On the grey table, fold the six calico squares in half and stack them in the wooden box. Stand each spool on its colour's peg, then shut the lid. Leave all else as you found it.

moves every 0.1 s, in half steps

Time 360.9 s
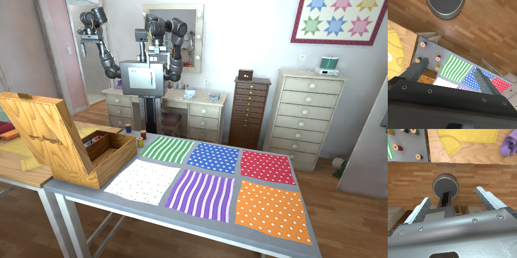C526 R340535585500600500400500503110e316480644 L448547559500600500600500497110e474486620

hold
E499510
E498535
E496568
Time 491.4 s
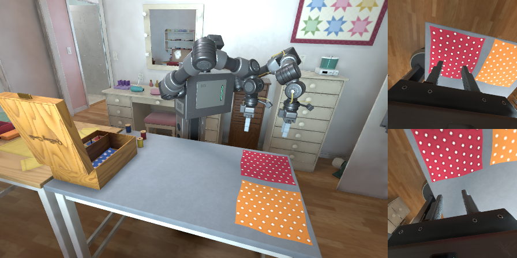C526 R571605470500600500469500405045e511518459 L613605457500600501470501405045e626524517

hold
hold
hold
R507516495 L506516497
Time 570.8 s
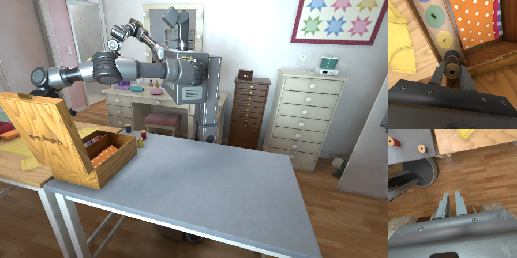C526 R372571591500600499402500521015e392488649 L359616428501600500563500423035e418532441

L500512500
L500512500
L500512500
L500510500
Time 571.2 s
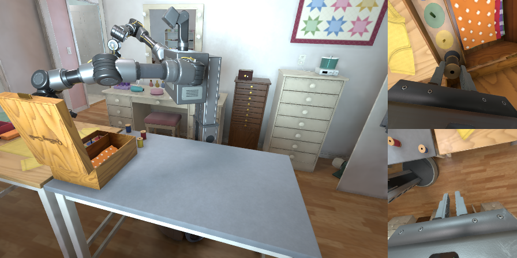C526 R372571591500600500402500521015e392488649 L359618428501600500563500423035e418534441

L503510499
L503510499
L502510501
L500510500
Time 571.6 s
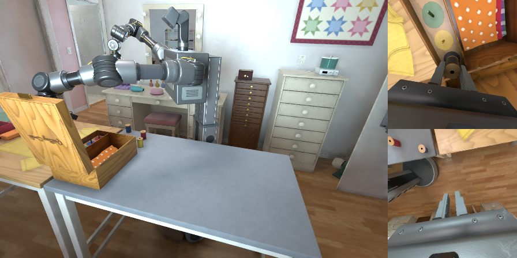C526 R372571591500600499402500521015e392488649 L359620428501600500564500423035e418535440

L500510500
L500512500
L500512500
L500510500
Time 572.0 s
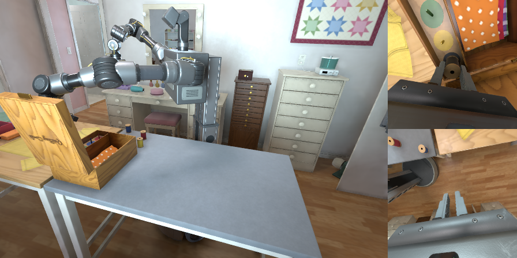C526 R372571591500600499402500521015e392488649 L359623428501600500564500423035e418537441

L500510500
L500508500
L500500500
hold
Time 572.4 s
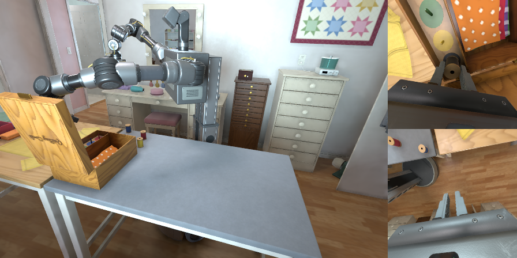C526 R373571591500600499402500521015e392488649 L359623428500600500564500423035e418537441

hold
hold
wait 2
L500500500500500500512
hold
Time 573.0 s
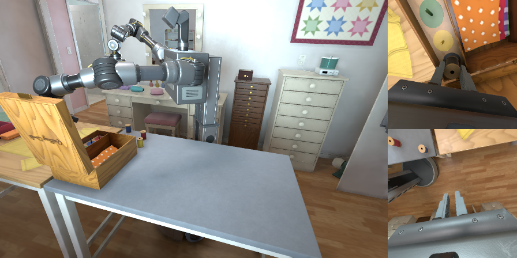C526 R372571591500600499402500521015e392488649 L359623428501600500563500423035e418537441

hold
hold
hold
hold
L500494500
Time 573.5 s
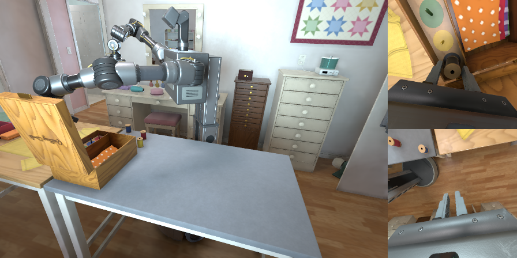C526 R372571591500600499402500521015e392488649 L359623428501600500563500423047e418537441

L500478500
L503460503
L516444516499508502500
L532442531500518500500
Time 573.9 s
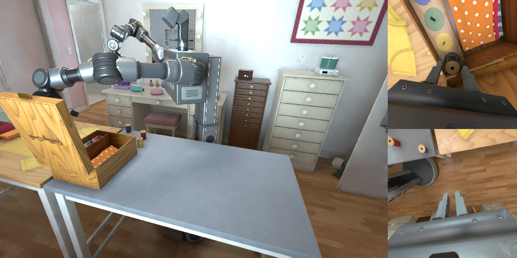C526 R372571591501600499402501521015e392488649 L361615430500600500561500421047e419532438

L548452547500522500500
L560472557500524500500
L555488553500528500500e536472459
L546496546500534500500
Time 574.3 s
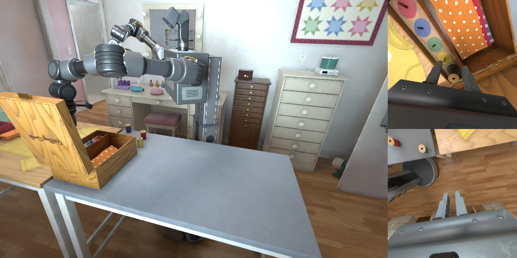C526 R373571591500600499402501521015e392488649 L371610440499600499545500411047e428524428

L546502548501536498500
L551502556501536498500
L562502562501536498500
L569502568503536499500
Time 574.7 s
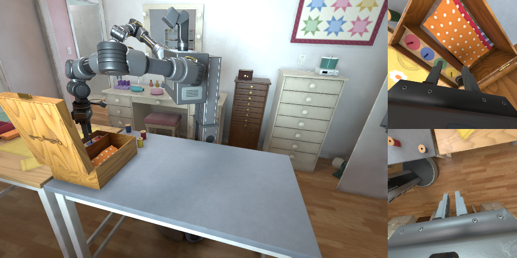C526 R372571591500600499402501521015e392488649 L382610452500600499522499402047e432522424

L570504570503534499500e511486491
L569504572500534500500e502472507
L570504570500534500500e498472512
L570504570501536498500
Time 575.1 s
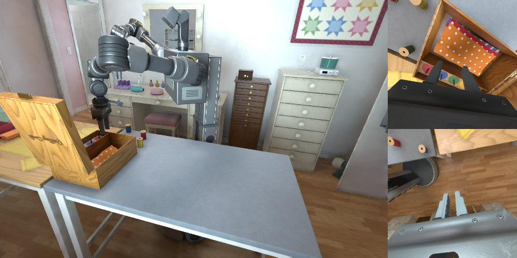C526 R372571591500600499402501521015e392488649 L396611466499600499498499400047e433518424

L569506568501536498500
L562506564501536498500
L555506557501536498500
L551508552501534498500
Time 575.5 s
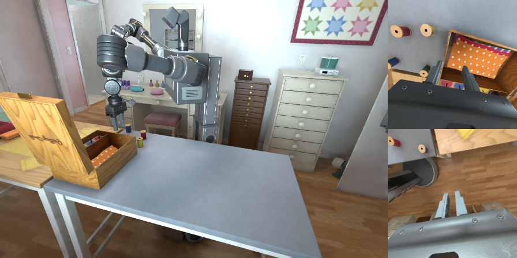C526 R372571591500600500402500521015e392488649 L407612478500600499473499404047e430517427

L555514557501528498500e473504531
L564522564502524501500e467508544
L567530567502522501500
L564540564501524498500
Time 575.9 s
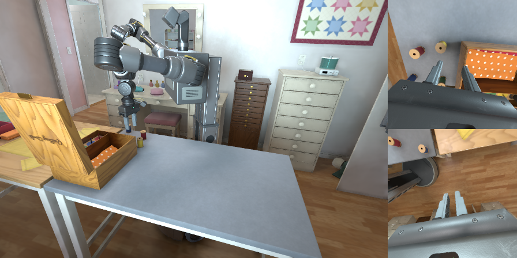C526 R373571591500600500402500521015e392488649 L420617491499600500457500410047e423519436

L551550552501526498500
L538558539500524500500
L521556519500514500500
L508548507500506500500
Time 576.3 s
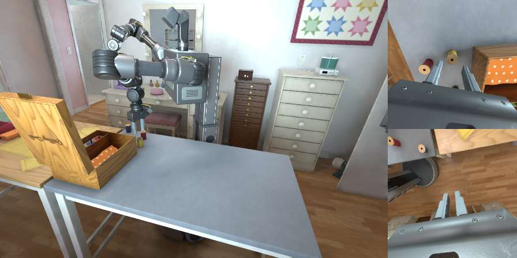C526 R372571591500600499402501521015e392488649 L426628498500600500445500416047e416529445

L501530498
hold
L500500500
hold
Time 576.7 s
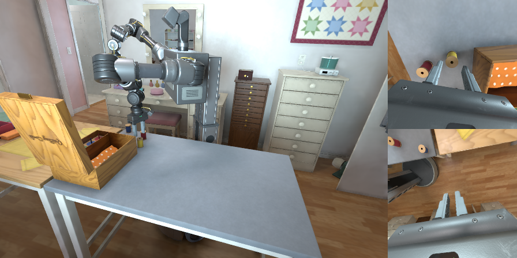C526 R372571591500600500402500521015e392488649 L426631497500600500445500416047e416533445

hold
hold
L500508500
L499516502
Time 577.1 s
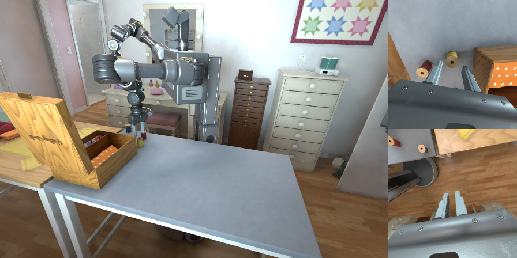C526 R372571591500600499402500521015e392488649 L426632497500600500445499416047e416534445

L499528504501502498500
L499536504
L498542499
L501540498
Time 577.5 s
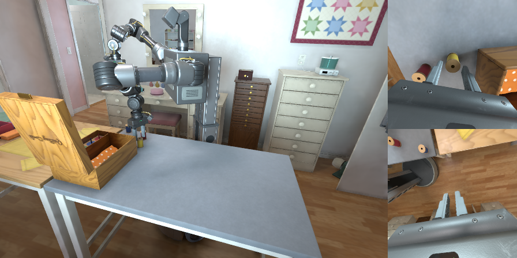C526 R372571591500600499402500521015e392488649 L426639498501600500444500417047e415540445

L501532498
L500524500
hold
hold
